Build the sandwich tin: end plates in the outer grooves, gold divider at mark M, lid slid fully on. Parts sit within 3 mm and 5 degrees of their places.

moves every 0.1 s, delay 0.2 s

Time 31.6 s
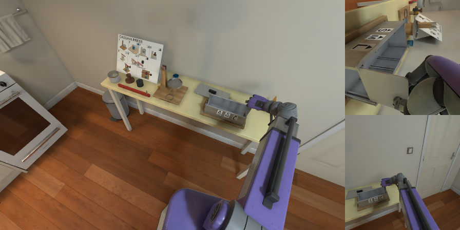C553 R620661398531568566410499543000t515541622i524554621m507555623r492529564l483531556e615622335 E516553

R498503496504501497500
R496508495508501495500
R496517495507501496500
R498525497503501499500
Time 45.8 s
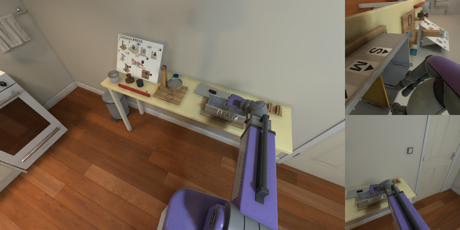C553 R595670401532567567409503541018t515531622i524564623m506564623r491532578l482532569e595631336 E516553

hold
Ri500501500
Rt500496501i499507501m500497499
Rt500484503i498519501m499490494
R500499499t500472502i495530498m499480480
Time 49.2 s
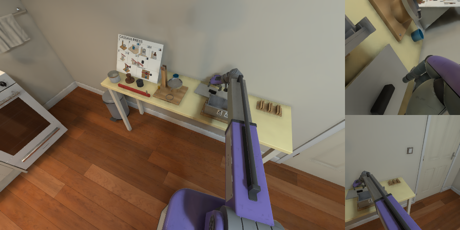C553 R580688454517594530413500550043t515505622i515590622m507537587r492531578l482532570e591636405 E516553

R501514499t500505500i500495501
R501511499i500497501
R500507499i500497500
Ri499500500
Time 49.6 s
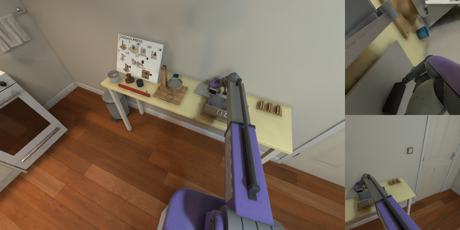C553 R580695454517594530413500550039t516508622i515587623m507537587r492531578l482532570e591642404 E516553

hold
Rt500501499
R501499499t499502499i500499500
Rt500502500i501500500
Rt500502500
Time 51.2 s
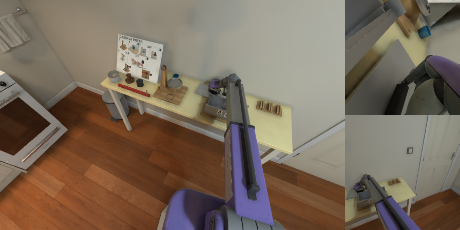C553 R580696454517594530413500550032t514510622i515580623m507534581r492530574l483531565e591643404 E516553

Rt503524495m500499496r500499496
R500496499i502477498m500499496r500499496l500500498
R500489499t503524495m500499496r500499496
R500480499501501500500
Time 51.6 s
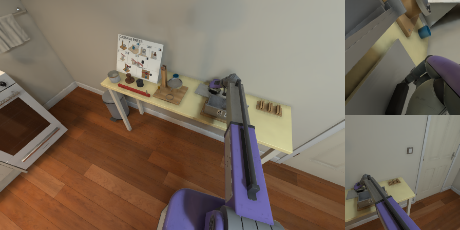C553 R580696454517594530413500550030t514511622i515581623m507532576r492529569l484530560e591643404 E516553

R501470499t502525495m500500497r500500497l500501499
R500465499
R500467499
R500474499t501525495m500501499r500501498
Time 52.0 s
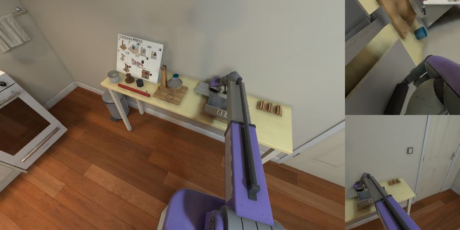C553 R580692454517594530414500551030t516511622i515581623m507531572r492528567l483530558e591638403 E516553

R501485499
hold
hold
hold
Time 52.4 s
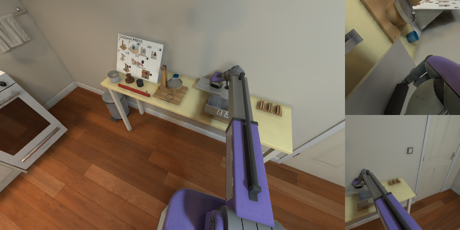C553 R580681454517594530414500551031t516511622i515581623m507532570r492529565l483531557e591630403 E516553

R500481498
R501464497
R509454489500499500500
R519457478
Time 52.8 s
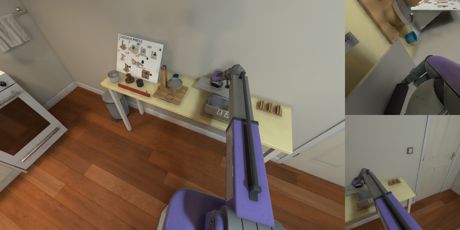C553 R580677454517594530414500551031t516511622i515581623m507533570r492529565l483531557e591629403 E516553

R531471466500499500500
R538486457500499500500
R541497454499498500500
R543498453499498500500
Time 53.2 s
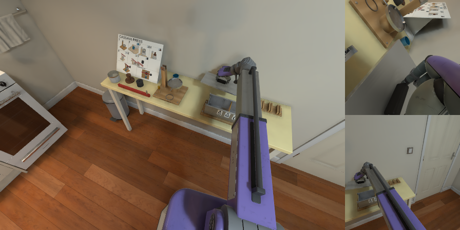C553 R588663445517594530413500550031t516511622i515581623m507533570r492529565l483531557e596615396 E516553

R543498453
R542499453499498499500
R542499452t500525495r499500498l501500500
R542499453
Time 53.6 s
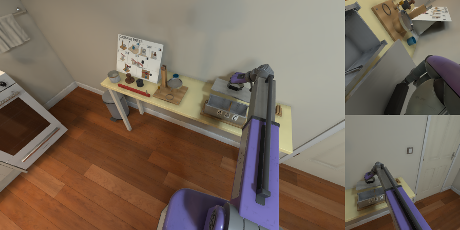C553 R604663427517594530412500548031t516511622i515581623m507533570r492529565l483531557e610615381 E516553

R542499452500499500500
R542499453499498500500
R542498453499498500500
R542498453499498499500
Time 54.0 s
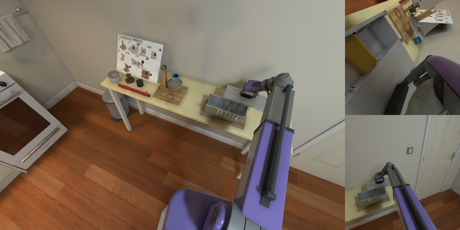C553 R620663409516594531411500546031t515511622i515581623m507533570r492529564l483531556e623615364 E516553

R542498452
R542499453499498499500
R542500453
R540503456499498500500
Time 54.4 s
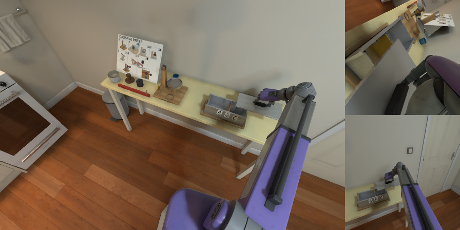C553 R636661397516594531410501544031t515511622i515581623m507533570r492529564l483531556e637612355 E516553

R529512467
R518520480
R507517491
hold
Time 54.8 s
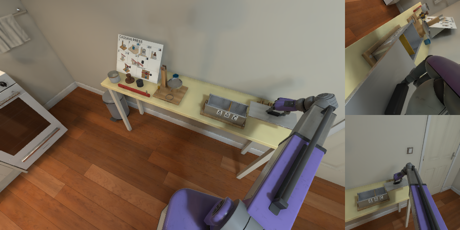C553 R649664382515594531409501542031t515511622i515581623m507533570r492529564l483531556e649614342 E516553

hold
hold
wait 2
R499498499
hold
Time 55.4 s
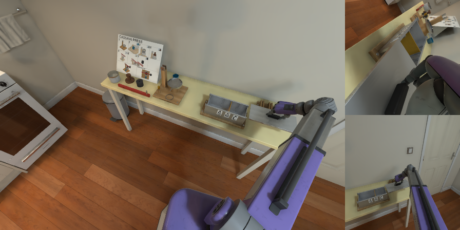C553 R650667381516594530409502542031t515511622i515581623m507533570r492529564l483531556e651618340 E516553

hold
R497501500500501499500
R496504500499502499500
R494504501
R494502502
R493502503
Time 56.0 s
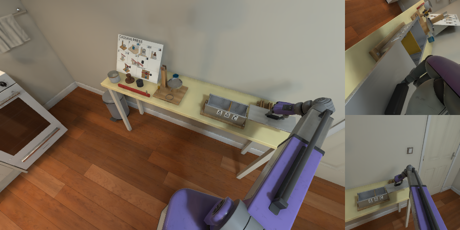C553 R650669381517594529410503543031t515511622i515581623m507533570r492529564l483531556e650618340 E516553

R492502503
R491501503
R491499502
R491498503
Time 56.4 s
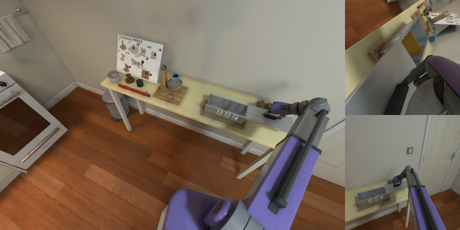C553 R647670383517594529410503543031t515511622i515581623m507533570r492529564l483531556e647620341 E516553

R491498503
hold
hold
hold
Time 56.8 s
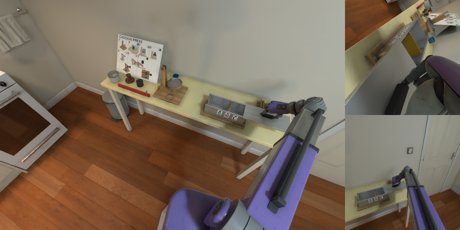C553 R644670384517594529410503544031t515511622i515581623m507533570r492529564l483531556e644620343 E516553

R488499505
R476499510
R464499516
R459499518500500500500
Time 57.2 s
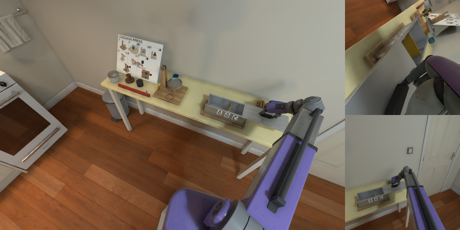C553 R641670385517594529410502543031t515511622i515581623m507533570r492529564l483531556e643620343 E516553

R453499521
R450499522
R448499523
R448499523
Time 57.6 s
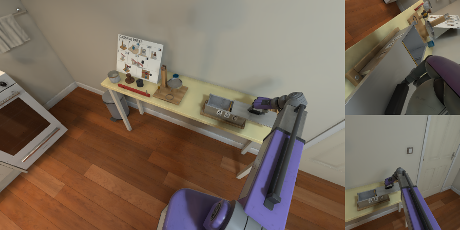C553 R625670393517594529410503544031t515511623i515580623m507533570r492529564l483531556e630620349 E516553

R448499523
R449499522
R454499520
R462499517t500518497i502483499r500500499
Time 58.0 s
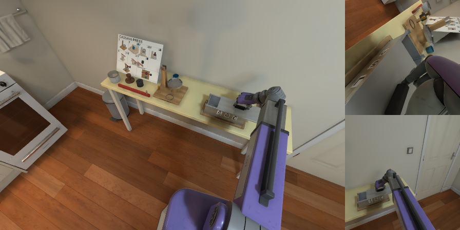C553 R605670402517594529410503544031t515511623i515580623m507533570r492529564l483531556e613620356 E516553

R473499512t500506499i501494500l500500501
R483499507t500499500i500501500r499500500l499500500
R492499503r499500500l501500500
Ri500501500r500500499l501500500
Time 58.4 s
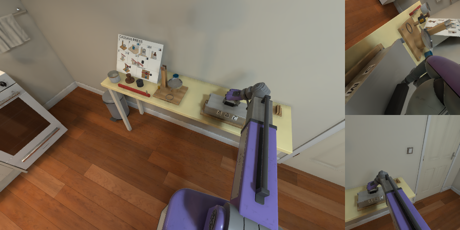C553 R591673403517594529410503543032t515510623i515581623m507533570r492529564l483531557e600622356 E516553

Rt500500499r501500500
Rt500499500i500503500
Rt500496499i500507499m500500505r500500503l500500502
Rt500494499i500508499m500501510r500499505l500500508
Rt500496499m500502511r499502509l500500506
